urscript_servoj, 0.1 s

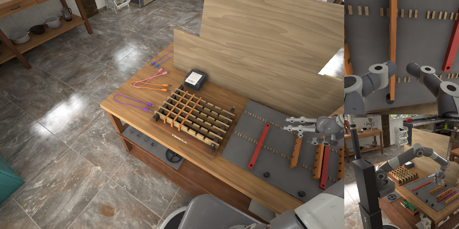R joints 32 55 17 73 -22 67 -124, 683 -207 119, 1 19 -98, 7 98 19, 15, tips 0 -20 175, 30 125 157, 0 18 178, -30 124 157. Torso joints 832. Base. Camera 4 191 873, 52 29 -81, 48 -88 0
servoj([0.5671, 0.9548, 0.2888, 1.2824, -0.3840, 1.1616, -2.1663])
rq_move(231)
set_thumb([0.000, -0.020, 0.175])
set_index([0.030, 0.125, 0.157])
set_middle([0.000, 0.018, 0.178])
set_ring([-0.030, 0.124, 0.157])
set_torso([0.832])
set_base([0.000, 0.000, 0.0000])

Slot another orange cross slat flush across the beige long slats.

servoj([0.5707, 0.9972, 0.2843, 1.2706, -0.3812, 1.1195, -2.1612])
set_ring([-0.030, 0.125, 0.157])
set_base([0.000, 0.000, 0.0002])
